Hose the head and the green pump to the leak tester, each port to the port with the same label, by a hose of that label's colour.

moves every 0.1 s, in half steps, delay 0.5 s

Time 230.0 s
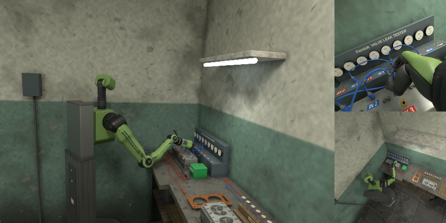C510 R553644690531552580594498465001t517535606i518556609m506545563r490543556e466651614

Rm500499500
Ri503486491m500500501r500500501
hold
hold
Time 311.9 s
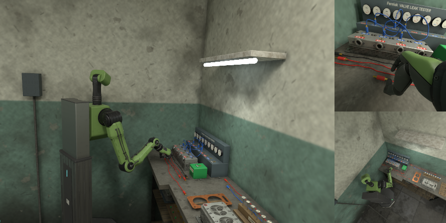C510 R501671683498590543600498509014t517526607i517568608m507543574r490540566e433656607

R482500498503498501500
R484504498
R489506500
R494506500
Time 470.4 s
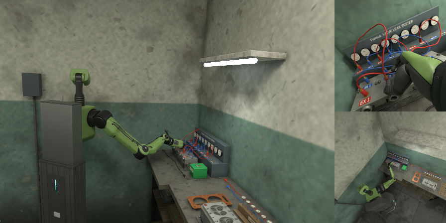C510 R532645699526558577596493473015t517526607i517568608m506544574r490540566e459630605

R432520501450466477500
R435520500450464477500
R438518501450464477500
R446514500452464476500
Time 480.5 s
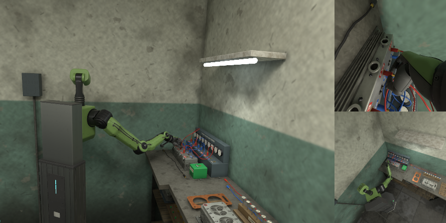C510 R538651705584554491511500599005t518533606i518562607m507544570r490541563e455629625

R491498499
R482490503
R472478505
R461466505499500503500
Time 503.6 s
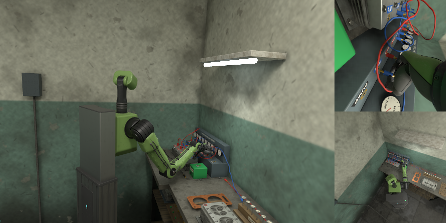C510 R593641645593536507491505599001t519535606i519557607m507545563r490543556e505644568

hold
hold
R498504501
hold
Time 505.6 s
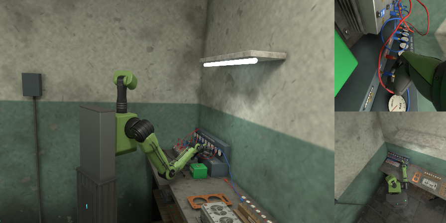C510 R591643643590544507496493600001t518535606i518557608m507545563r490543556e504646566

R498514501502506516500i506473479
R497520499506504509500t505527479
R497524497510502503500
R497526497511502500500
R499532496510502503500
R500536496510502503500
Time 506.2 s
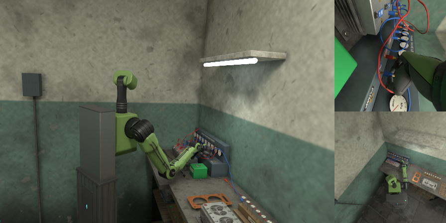C510 R591644643587550505498493600001t517536606i518557608m507545563r490543556e505644567

R501536497508502503500
R503538497506502504500
R500532496510502503500
R498532494512502504500
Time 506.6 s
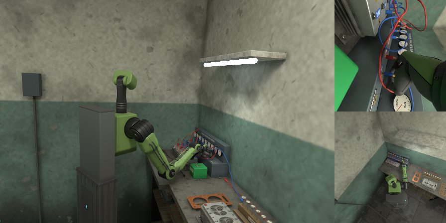C510 R591645643587549507501485599000t515536606i519557608m507545563r490543556e503646565

R499532496
R501532497
R504532500486498503500
R509532501479498502500
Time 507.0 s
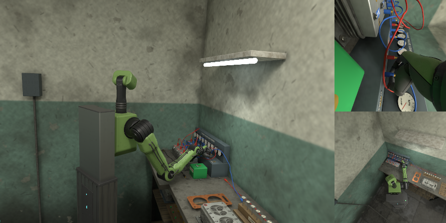C510 R590647642587549510502477597000t513537606i519558608m507545563r490543556e502647563

hold
R506532500495500504500
hold
hold
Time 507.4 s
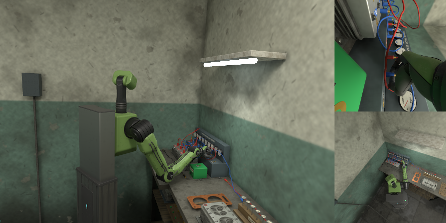C510 R590647642587549512503472596000t512537605i519558608m507545563r490543556e502648562

R504522500488498503500
R503512503479496502500
R501504504475494501500
R501498504477494503500
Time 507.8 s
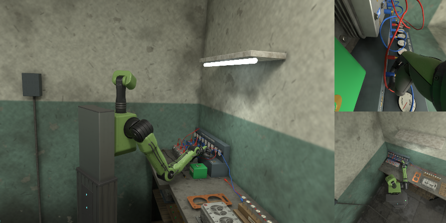C510 R590647642587549510502477597000t512537605i519558608m507545563r490543556e503647563

R501494504
R501494502494498500500
R501494502
hold
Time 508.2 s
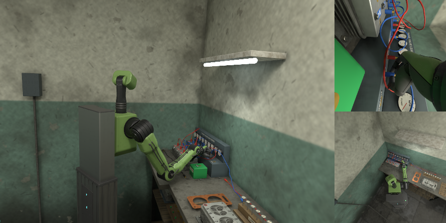C510 R590647642586550507501485599000t514537605i519558608m507545563r490543556e503646565

hold
Rt505524484i505475482m500499501r500500501
Rt503513493i502487492m500499505r500499504
Rt501496499i499503498m499500507r500500507
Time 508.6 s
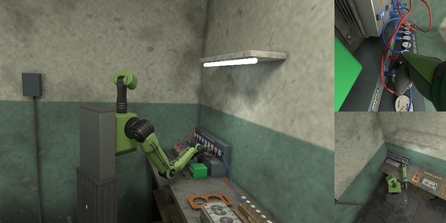C510 R590646643586551504499494600000t516536606i519558608m507545563r490543556e504645567

Rt501490501i498510499m499499509r500498509
Rt501490502i497511500m500499507
Rt500492501i498508501
Rt500498499i499502500
Rt500501499
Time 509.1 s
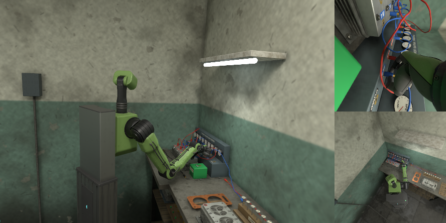C510 R590646643586551504499493600002t517535606i521558608m506544568r490542560e504645567

Ri500499500
hold
R497498499
R491494499
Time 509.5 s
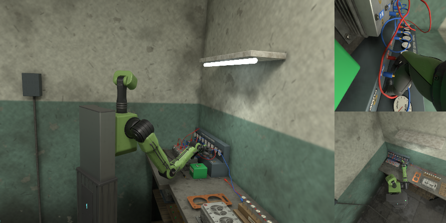C510 R590646643586551504499494600016t517525606i517569607m506543574r490540566e505645567

R485490500503500501500
R478488500503498501500
R480492499
R489496500501500502500
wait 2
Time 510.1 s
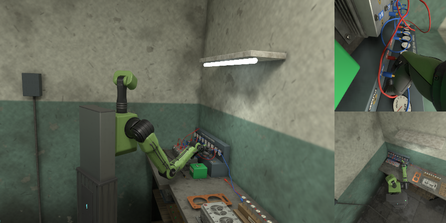C510 R590645643586551505498493600014t517526606i517568607m506543574r490540566e504645567

R500500500
hold
hold
hold
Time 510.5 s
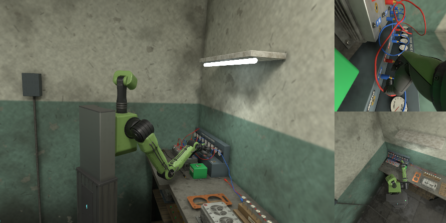C510 R586643643585552506498492600014t518526606i517568607m506543574r490540566e502646567

R498500501
R494496500502500499500
R487492499504500500500
R475482497506500504500
R466474496507500506500
R463464487508502510500
R465462471508506514500
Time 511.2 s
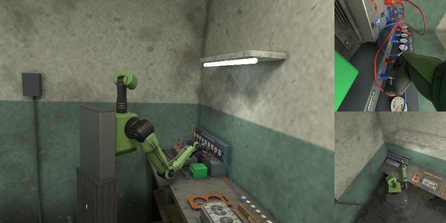C510 R586643643585552506498492600014t518526606i517568607m506543574r490540566e502646567

R470478435510514520500
R476502402510522524500
R482526383508528525500
R488536382504528522500
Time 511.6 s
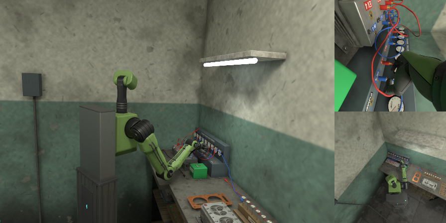C510 R581639642584554508498487599014t518526606i517568607m506543574r490540566e499647567

R496548386498530522500
R503552389493530520500
R519556391487532520500
R532556397482532520500
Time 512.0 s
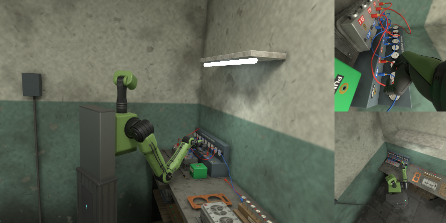C510 R574637627576565503512482598014t518526606i517568607m506543574r490540566e499651555

R552552402478534520500
R564544406477536518500
R575532406482540514500
R582522407487542510500
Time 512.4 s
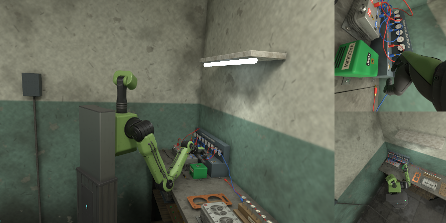C510 R573647604564576487534486593014t518526606i517568607m506543574r490540566e502652535

R586512408493544505500
R589504409498544501500
R589498409505544496500
R588498407508544493500
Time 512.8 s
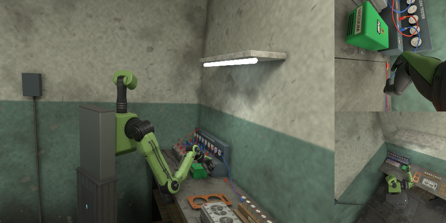C510 R583658583547579462557505582014t518526606i517568607m506543574r490540566e512647526

R584508407511542489500
R577520412513536489500
R550532437512524491500
R524536469507510497500
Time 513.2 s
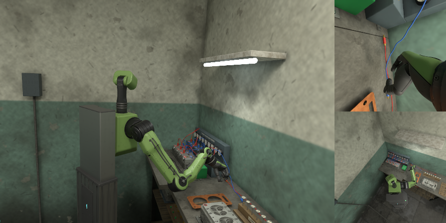C510 R600660564530579447579510560014t518526606i517568607m506543574r490540566e522638521

R505526491504502499500
R501512497
hold
hold
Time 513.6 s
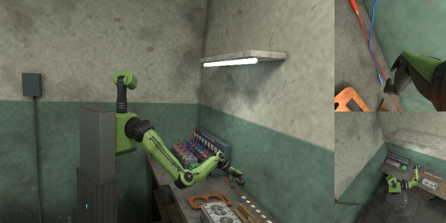C510 R616663545520582446593501536014t517526606i517568607m506543574r490540566e527632516

hold
hold
hold
R498498501
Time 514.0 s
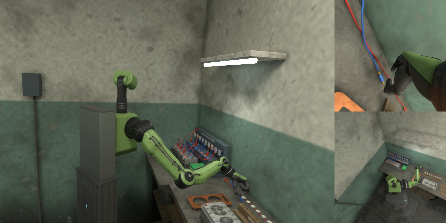C510 R618667543519583448594500534014t518526606i517568607m506543574r490540566e527632516

R499498503
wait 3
R495522498503502501500
R492544497504504505500
R492546497504502505500
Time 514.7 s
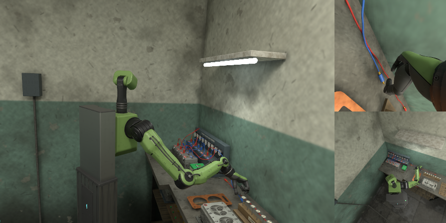C510 R618667543519583448594499534014t518526606i517568607m506543574r490540566e527632516

R496530500
R493514498
R488506496
R487504494
R487506494
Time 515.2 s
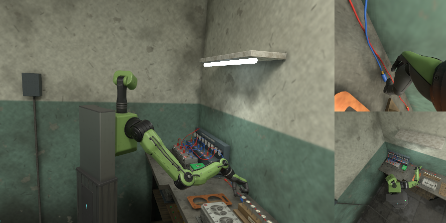C510 R617673543517585449595501533014t518526606i517568607m506543574r490540566e526634516

R490504497
R496504500
hold
R500502500
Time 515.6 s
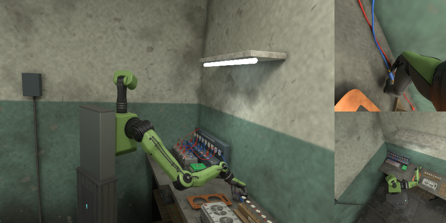C510 R615676542517585450594501533014t518526606i517568607m506543574r490540566e524635515

hold
hold
hold
hold
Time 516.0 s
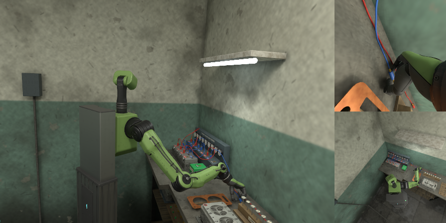C510 R613677542517585450594501533014t518526606i517568607m506543574r490540566e523635514

R500500504
R498500507t500503500i500496500
R498500507t500504500i501495500
hold
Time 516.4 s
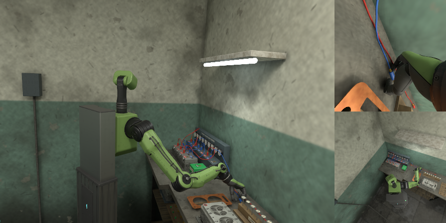C510 R613677542517585450594501533014t518526606i517568607m506543574r490540566e523635514

Rt500503500i501495500
Ri500495500
Rt500502500i500495500
Rt500503500i500495500
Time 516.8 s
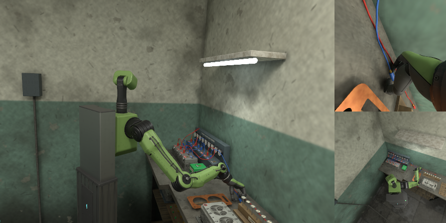C510 R613677543517585450594501533010t518529606i518565608m506543574r490540566e523635514

Rt501503498i501496498m500500499
Rt502513493i503488493m500500497r500500497
R500500500500500500500t503521487i504482487
Rt502517490i502486491m500500497r500500497
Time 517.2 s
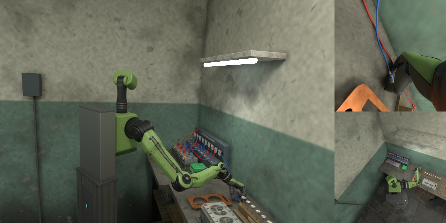C510 R613677543517585450594501533005t517531607i518560608m506543574r490540566e523635514

Rt502517491i501485492m500500497r500500497
Rt502512495i502488495m500500497r500500497
Rt501510495i502489495m500500497r500500497
Rt502512493i501488493m500500497r500501497
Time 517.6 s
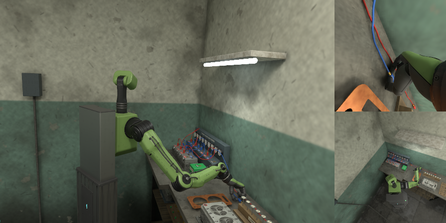C510 R613677543517585450594501533002t518534606i521557606m506543572r490540564e523635514

Rt503515491i500486491m500500497
Rt503511494i502489494m500500497r500501497
Rt502513493i503488493m500500497
R500498500t501510495i501490495m500501498r500501498
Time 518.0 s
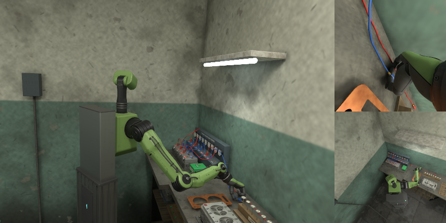C510 R613676543517585450594501533001t517534606i522557608m507543568r490540560e523635514

R500490500t501508496i501492496
R499480498497502499500t501507496i502493496m500501499r500501499
R496484495i501494497
R494498491t500506497
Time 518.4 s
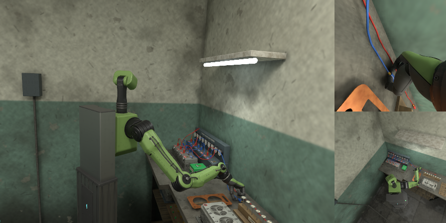C510 R613677543517585450594501533001t518534606i519557607m507544564r490542557e523635514

R495512493t500505497
R499516496i501495497
R498512501
R498506501500500500500
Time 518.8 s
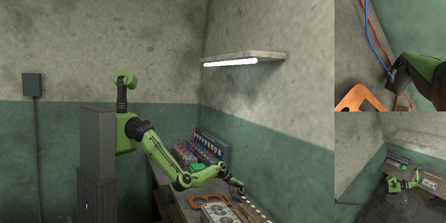C510 R613674542517585449595501532002t518534606i519557608m507545563r490543555e524634514

Ri501495498
Rt501504498
Rt501503498i501496498
Rt500501499i500499499
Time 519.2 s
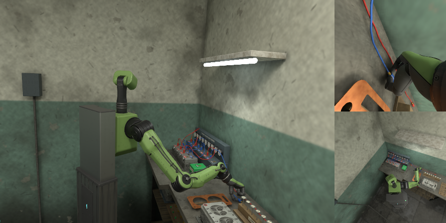C510 R612677541516585449595501532002t518534606i518558607m507545563r490543555e523635513

Rt500499500i500501500
Rt500498500i500502500
Rt500497500i500502500
hold
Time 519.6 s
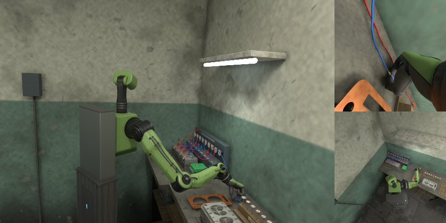C510 R612677541516585450595501532002t518534606i519558607m507545563r490543555e523635513

hold
hold
Rt500504500i500497501m500499512r500497511
Rt500505500i500496501
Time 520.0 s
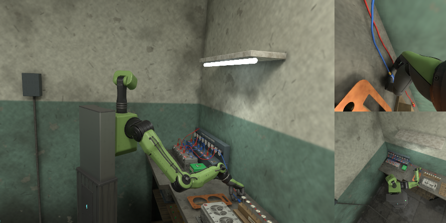C510 R612677542516585450595501532006t518532606i518560607m507545563r490543555e523635513

hold
R500500500500500500500t500504498i501496498m500500502r500500502
Rt502514492i503487492m500500497r500501498
Rt503521486i505480485r500500497
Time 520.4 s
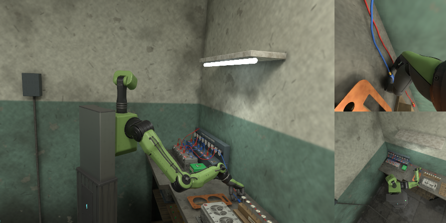C510 R612677542516585450595501532005t518531606i518560607m507544566r490541558e523635513

Rt502517490i502484490m500500497r500500497
Rt501513493i501486492m500500497r500500497
Rt501510495i502489494m500500497r500500497
Rm500500497r500500497
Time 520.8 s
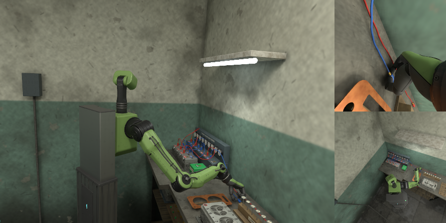C510 R612677542517585450595501532002t518534606i520558607m507543573r490540565e523635513

R500502500t502513493i501486492m500500497r500501497
Rt503516491i501484490m500500497r500501497
Rt503518489i502482488m500500497
Rt502515492i503485491m500500497r500501498
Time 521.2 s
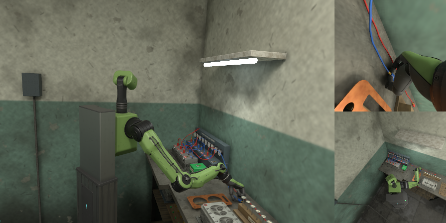C510 R612677542517585450595501532001t517535606i520558607m507544569r490540561e523635513

Rt501511495i502489494r500501498
Rm500501498
Rr500501499
hold
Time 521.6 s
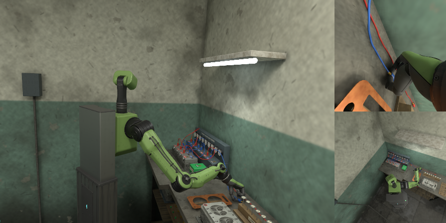C510 R612677542517585450595501532001t518535606i518558607m507544565r490541558e523635513

hold
R500492500
R498482501499502498500
R497460510501502497500
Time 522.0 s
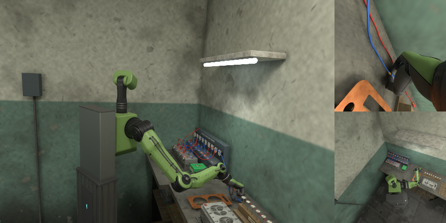C510 R612677542517585450595501532001t518535606i518558608m507545562r490543555e523635513

R491444525505504496500
R476434559517508493500
R457436588531512492500
R445446606542512492500
R439454608546512492500t502514493i503486491
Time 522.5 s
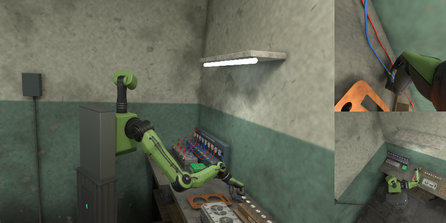C510 R612673542517585449595500532001t518535606i518558608m507545562r490543555e523634513

R433454602549512494500t503516491i504484489
R429448597553512492500t503518489i504482487
R427444593557510492500t503521487i505480485
R429444588557506492500t503523485i505478484
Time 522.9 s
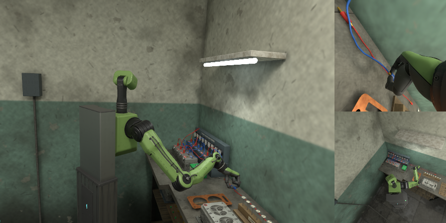C510 R605661558519592465596489524001t518535606i518558608m507545562r490543555e523636516

R444456570546504497500t503524485i505477483
R461470548532504500500
R480486525518502502500t503521487i505479485
Rt503523484i505477482
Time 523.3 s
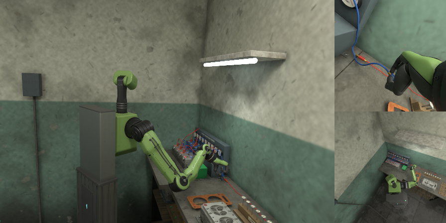C510 R591651580523597500597477510001t518535606i518558607m507545562r490543555e519641521

Rt503522486i505479484
Rt502518489i504482487m500501499r500501499
Rt501514493i503485491
Rt501510495i502489493
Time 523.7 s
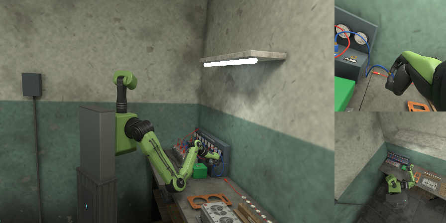C510 R582643591525594523597474501001t518535606i519557608m507545562r490543555e515644524

hold
Rm500500501r500500501 B500500504
B500500516
B500500535
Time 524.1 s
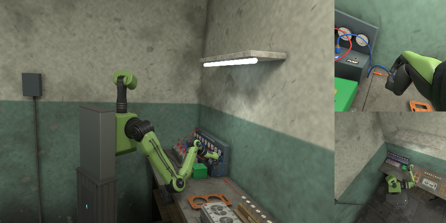C510 R582644591525594523597474501001t518535606i519557608m507545561r490544555e515644524

R500500504 B500500552
B500500560
B500500557
B500500544
